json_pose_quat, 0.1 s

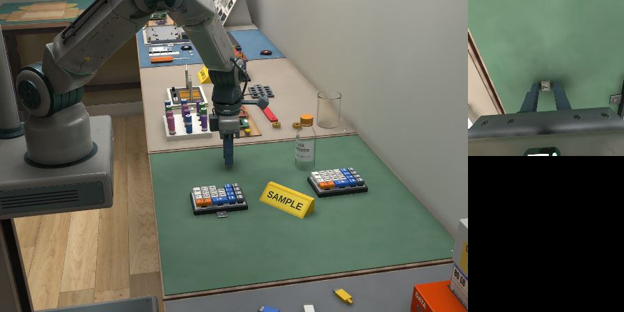R 456 25 20, -1 0 -100, -8 -100 0, 27. Base. Camera 249 -1245 652, 15 88 -44, 98 -18 -2
{"arm": {"position": [0.456, 0.025, 0.020], "rotation": [0.002, 0.999, -0.039, -0.005], "gripper": 0.027}, "base": [0.000, 0.000, 0.000]}

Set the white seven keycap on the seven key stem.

{"arm": {"position": [0.456, 0.025, 0.015]}}
